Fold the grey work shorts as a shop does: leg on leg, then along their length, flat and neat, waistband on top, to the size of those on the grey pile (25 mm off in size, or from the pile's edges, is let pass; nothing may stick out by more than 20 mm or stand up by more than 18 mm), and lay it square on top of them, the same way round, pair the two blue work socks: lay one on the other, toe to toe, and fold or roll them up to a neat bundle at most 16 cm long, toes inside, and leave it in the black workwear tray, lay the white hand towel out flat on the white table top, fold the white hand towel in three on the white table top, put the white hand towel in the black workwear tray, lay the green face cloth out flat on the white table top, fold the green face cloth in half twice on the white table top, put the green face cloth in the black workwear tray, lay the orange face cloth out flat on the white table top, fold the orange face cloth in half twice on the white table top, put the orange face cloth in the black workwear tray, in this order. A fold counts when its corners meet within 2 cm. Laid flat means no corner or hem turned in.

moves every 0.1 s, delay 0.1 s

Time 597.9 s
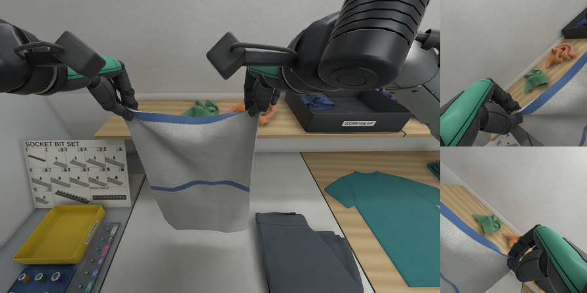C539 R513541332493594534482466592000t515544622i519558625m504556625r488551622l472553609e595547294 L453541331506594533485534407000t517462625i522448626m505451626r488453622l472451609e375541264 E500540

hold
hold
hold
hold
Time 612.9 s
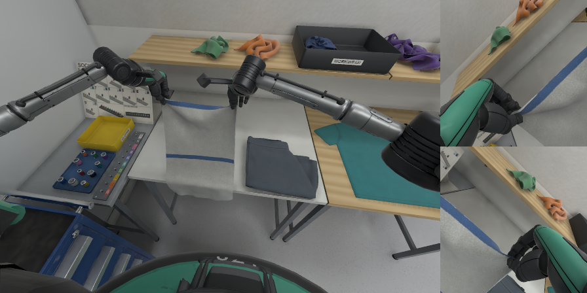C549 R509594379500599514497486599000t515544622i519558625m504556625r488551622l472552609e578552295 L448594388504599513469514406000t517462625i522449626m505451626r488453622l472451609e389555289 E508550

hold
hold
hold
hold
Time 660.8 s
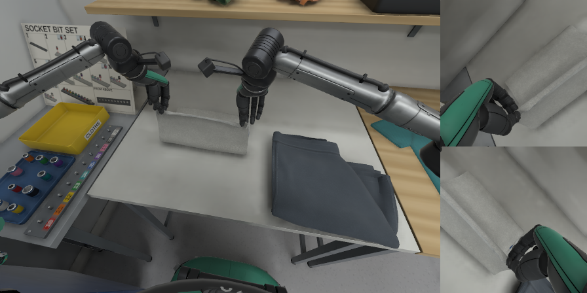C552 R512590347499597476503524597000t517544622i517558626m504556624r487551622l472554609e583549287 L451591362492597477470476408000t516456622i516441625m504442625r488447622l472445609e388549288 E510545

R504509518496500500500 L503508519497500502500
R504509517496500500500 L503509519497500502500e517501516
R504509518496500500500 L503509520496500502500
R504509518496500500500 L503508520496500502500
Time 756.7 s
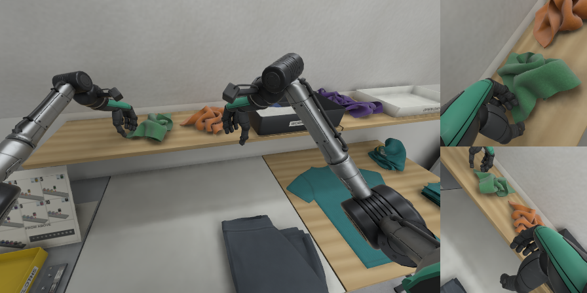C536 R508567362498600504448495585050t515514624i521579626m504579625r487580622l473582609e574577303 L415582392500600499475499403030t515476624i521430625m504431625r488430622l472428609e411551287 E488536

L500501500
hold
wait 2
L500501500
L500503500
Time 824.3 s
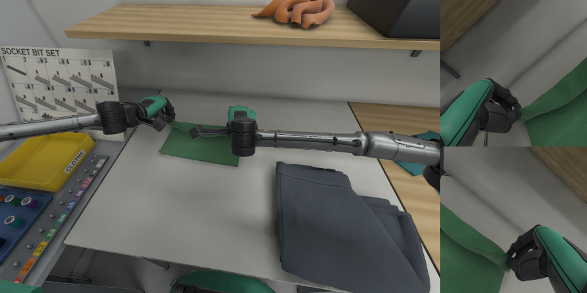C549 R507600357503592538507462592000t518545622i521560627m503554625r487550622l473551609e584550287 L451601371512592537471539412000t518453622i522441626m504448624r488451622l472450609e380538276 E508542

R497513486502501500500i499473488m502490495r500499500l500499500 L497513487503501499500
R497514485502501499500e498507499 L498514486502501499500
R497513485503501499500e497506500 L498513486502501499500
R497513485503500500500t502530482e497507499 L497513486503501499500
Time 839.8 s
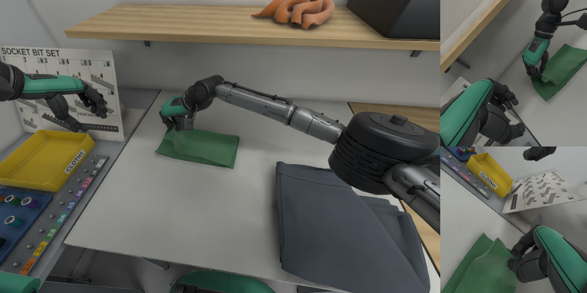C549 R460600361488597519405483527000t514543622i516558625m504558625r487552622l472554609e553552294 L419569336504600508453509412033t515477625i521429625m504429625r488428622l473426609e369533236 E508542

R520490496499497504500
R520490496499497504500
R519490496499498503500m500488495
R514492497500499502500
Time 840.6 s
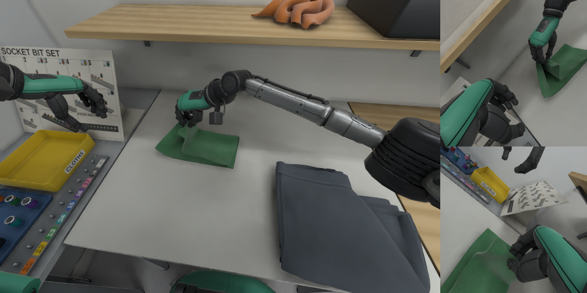C549 R471594359480596518405477523000t517543622i524558626m503557625r487552622l472554609e568553292 L419569336504600508453509412033t515477625i521429625m504429625r488428622l473426609e369533236 E508542

Rt503532482m502488494l500499500
Rt504530483i490484493m502488495r500498500
hold
R495502501i492482492
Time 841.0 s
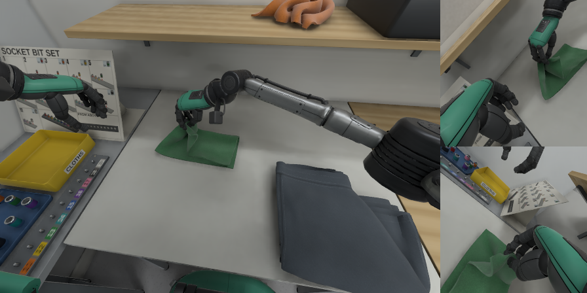C549 R471594359480597517405477523000t514546621i525557626m504557626r487551622l472553609e567553292 L419569336504600508453508412033t515477625i521429625m504429625r488428622l473426609e369533236 E508542

R488506502501501498500t506529483i497477490
R482508502501502496500m501488494l501499500
R480508503501502496500
R480509503501502497500
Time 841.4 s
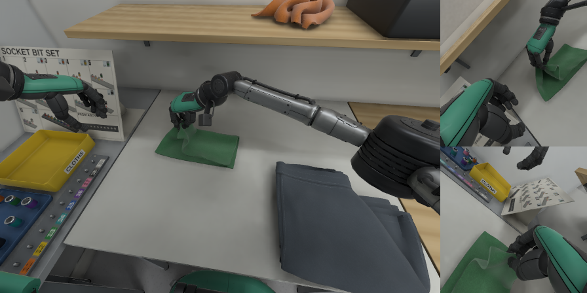C549 R466597359484597518405480524000t515546622i523558626m503557626r487550622l472552610e562553293 L419569336504600508453508412033t515477625i521429625m504429625r488428622l473426609e369533236 E508542

R481509503501502497500m501487494e478495503
R483510502501502496500
R485511502501503496500
R487512502500503497500r500499500
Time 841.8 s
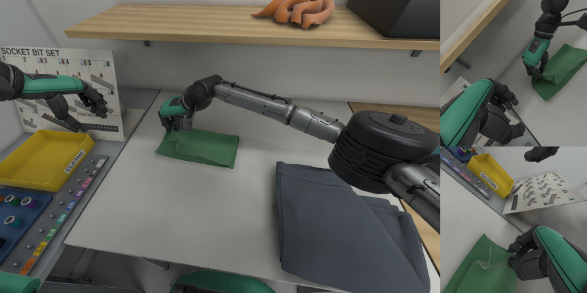C549 R458601361490598519405485527000t515546622i524558626m502556626r487550622l473552609e552551294 L419569336504600508453508412033t515477625i521429625m504429625r488428622l473426609e369533236 E508542

R488512502501502497500
R488513502501502497500
R487512502501502496500
R489512502500502496500
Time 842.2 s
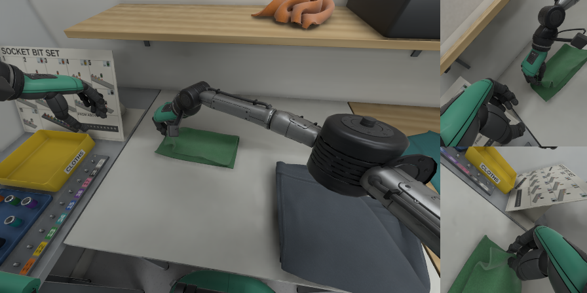C549 R453607362495598520405489530000t515546622i524558626m502556626r487549622l473552609e544552294 L419569336504600508453508412033t515477625i521429625m504429625r488428622l473426609e369533236 E508542

R491511501500502497500
R493511501501502497500t505530482
R494511501501502497500
R496508500t505527485i496479490m502489494r500501500l499500500
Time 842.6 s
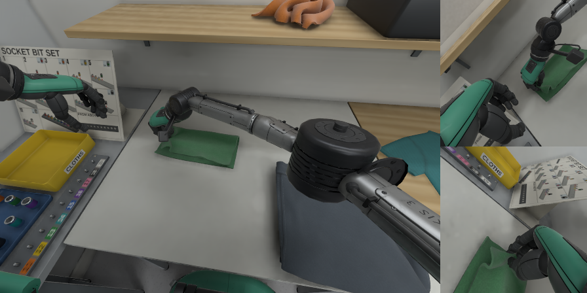C549 R449612363501598520406494533000t515546622i524557626m502556626r487549622l473552609e535552292 L419569336504600508453508412033t515477625i521429625m504429625r488428622l473426609e369533236 E508542

R497503500500501499500t503512495i497488495m502495497r500505500l499505500
Rt501495501i497498498m502501498r500510500l498509500
R499499500t500482502i497507499m501509499r500515500l499515500
R499499500t500486503i497501499m501503499r500507500l500506500
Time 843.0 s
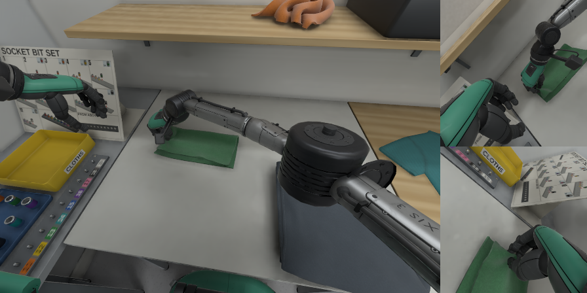C549 R448614363503598520406496534000t515543622i522559626m504558626r487556622l471558609e531553291 L419569336504600508453508412033t515477625i521429625m504429625r488428622l473426609e369533236 E508542

R499498500t501483502i498507500m500508500r500508500l500508500
R500497501t500494501i499504500m500504500r500503500l501503500
R500496501t500493500i499510500m500511500r500508500l501509500
R499496500t500499500i500505500m500506500r500503500l501504500
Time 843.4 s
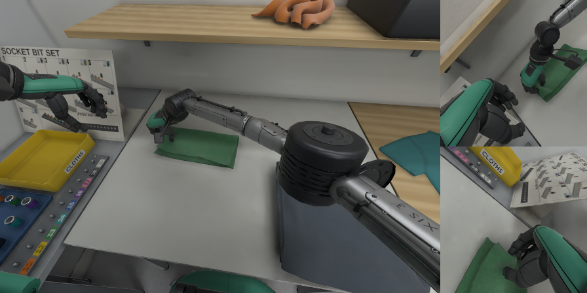C549 R448613363503598520406496534024t515527625i520566625m504565625r487565622l472567610e531552291 L419569336504600508453508412033t515477625i521429625m504429625r488428622l473426609e369533236 E508542

R499497500t500494500i500509500m500510500r500507500l501508500
R500498500t500490500i500513499m501514499r500511500l500510500
Rt500490500i500514499m501514499l500510500
R500499500i500511498m501511499
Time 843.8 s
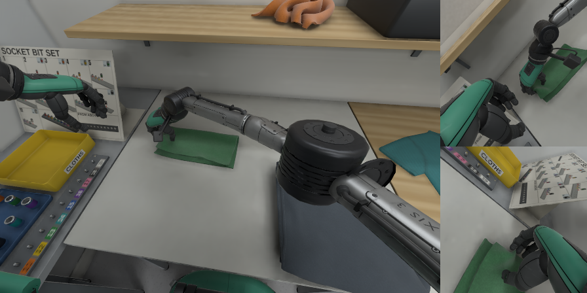C549 R447612363503598520406495534045t515519625i520579625m504579625r487575622l472578610e530552291 L419569336504600508453508412033t515477625i521429625m504429625r488428622l473426609e369533236 E508542

Ri500505499
Ri500501500m500501501
Ri500499501m500499501
Ri500497501m500497501
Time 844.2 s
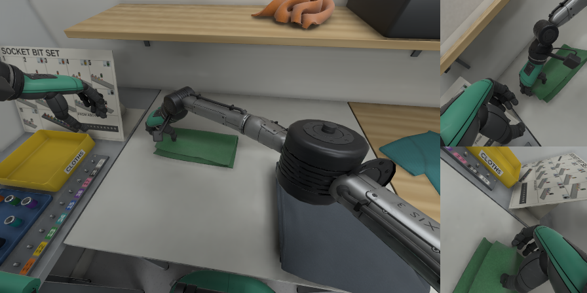C549 R447612363503598520406496534057t515515625i521586624m505587625r487579622l472581610e530552291 L419569336504600508453508412033t515477625i521429625m504429625r488428622l473426609e369533236 E508542

Ri500496501m500496501
Ri500495501m499495501
Rm499495500
Ri500497500
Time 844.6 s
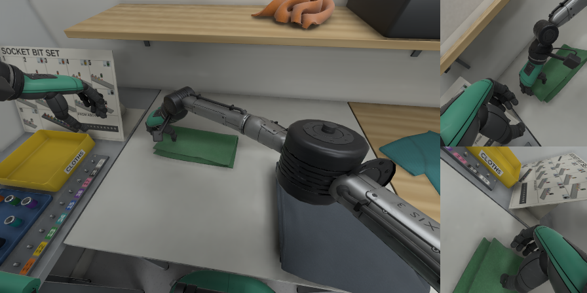C549 R447612363503598520406495534052t515514625i521581625m504582626r487579622l472581610e530552291 L419569336504600508453508412033t515477625i521429625m504429625r488428622l473426609e369533236 E508542

R502500501 L502500501500501500500 B500500501
R505500502 L504500502 B500500504
R509500503500502500500 L507500504500502500500 B500500508
R512500503500503500500 L510499506500502500500 B500500511
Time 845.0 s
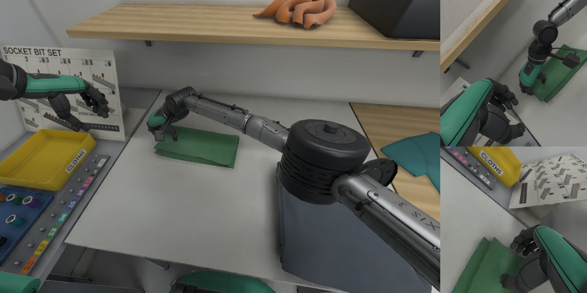C549 R449612364503598520406495535050t515514625i521579625m504579625r487579622l472581610e531552291 L420569337504600507452508413033t515477625i521429625m504429625r488428622l473426609e369533238 E508542

R515499504500503500500 L512499507500503500500 B500500514
R518499505500503500500 L514499508500503500500 B500501517
R520500505500503500500e519496505 L516500509500504500500 B500501519
R521500505500504500500e520496504 L517500510500504500500 B500500520
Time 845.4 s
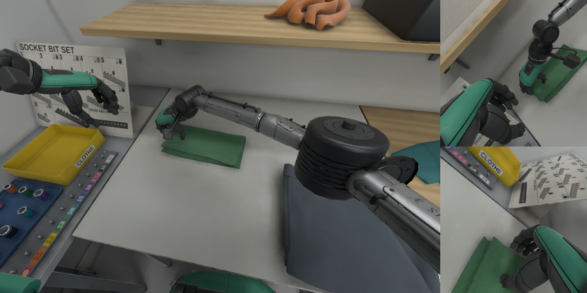C549 R456612366504598520408495539050t515514625i521579625m504579625r487579622l472581610e538552292 L426569340504600507448508415033t515477625i521429625m504429625r488428622l473426609e369532244 E508542

R522500505500505500500e520498503 L519500510500504500500 B500500521
R524500504500505500500 L521499509501504500500 B500501522
R524500504500504500500 L520500509501505500500 B500501522
R522499504500504500500 L518500509500504500500 B500500521
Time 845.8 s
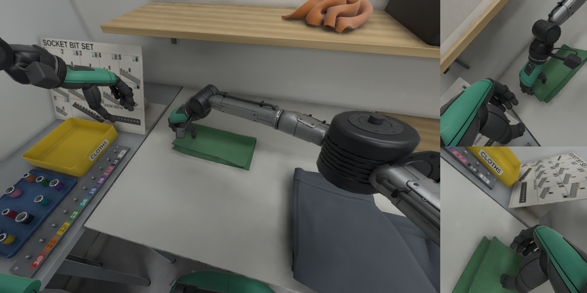C549 R466612368505598520411495545050t515514625i521579625m504579625r487579622l472581610e547551294 L434569344504600507443508419033t515477625i521429625m504429625r488428622l473426609e370532253 E508542

R520499504499504500500 L517500508500504500500 B500500520
R520500503499504499500 L517499506500504500500 B500500519
R517500502500503500500 L515499505500503499500 B500500516
R514500501500502500500 L512500504500502499500 B500500513
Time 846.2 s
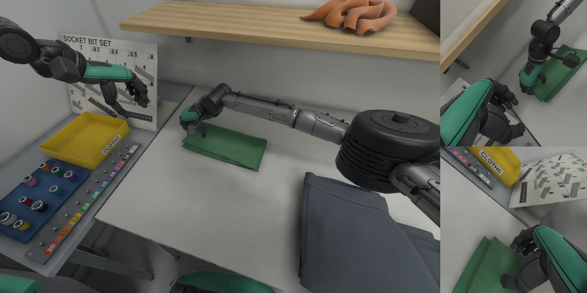C549 R475612369507598520414496551050t515514625i521579625m504579625r487579622l472581610e555551294 L442569348505600506438508422033t515477625i521429625m504429625r488428622l473426609e372532260 E508542

R510499501500502500500 L509500503500502500500 B500501510
R506499501 L505500502 B500500507
L502500501
hold
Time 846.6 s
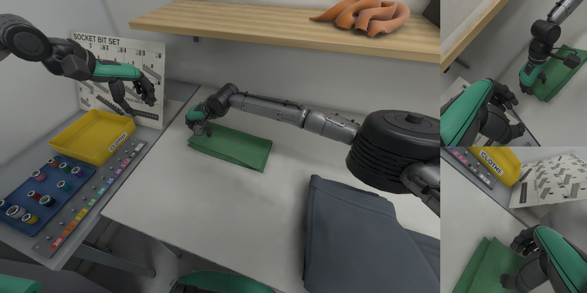C549 R479612370507598520415495552050t515514625i521579625m504579625r487579622l472581610e559551294 L445569349505600506436508424033t515477625i521429625m504429625r488428622l473426609e374532264 E508542

L501499500
hold
R500500500
hold
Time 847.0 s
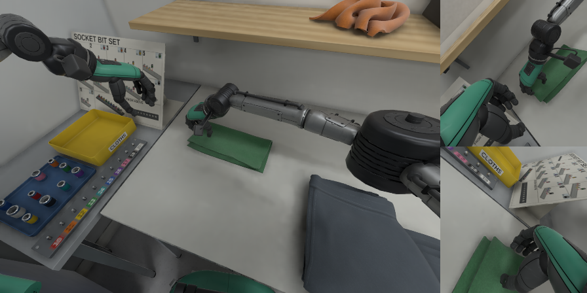C549 R479612370507598520415495552050t515514625i521579625m504579625r487579622l472581610e559551294 L445569349505600506436508424033t515477625i521429625m504429625r488428622l473426609e373532264 E508542

hold
R497500498499500500500t500501500i500499500m500499500r500499500l500501500
R494501497498499501500t500504500i500498500r500496500l500495500
R492501496497499501500t501517497i500492499m501496499
R492501496497499500500t500504500i501496500m500495500r500495500l500498499
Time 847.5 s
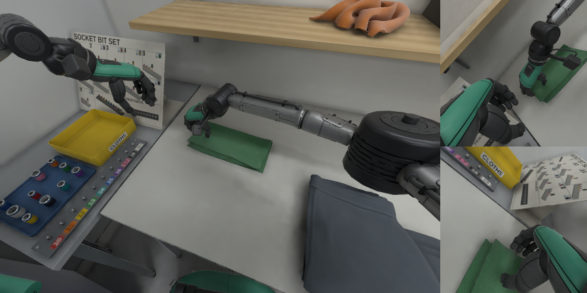C549 R477612369506598518415496552047t515517625i520578625m504578625r487577622l472579610e558551294 L445569349505600506436508424033t515477625i521429625m504429625r488428622l473426609e373532264 E508542

R492501496497499500500t500502500i501496500r500496500l500497500
R492501496497499501500t499499501i500497501m500496501r500495500l500496500
R493500496498499501500t500502500i500496500m500495500l500495500
R493500496498499501500t500506499m500498500l500496500
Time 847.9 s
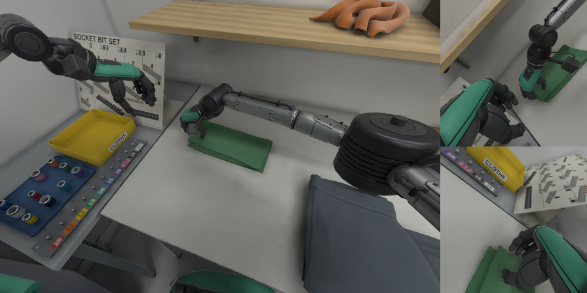C549 R473613367505599513414497551035t515523624i521572626m504573625r487572622l472574609e554552294 L445569349505600506436508424033t515477625i521429625m504429625r488428622l473426609e373532264 E508542

Rt501515496i500492498m500496498
R499500499t500501500i500499500m500499500
Rt500504499i500496499m500497499
Rt499492502i500503501m500500501
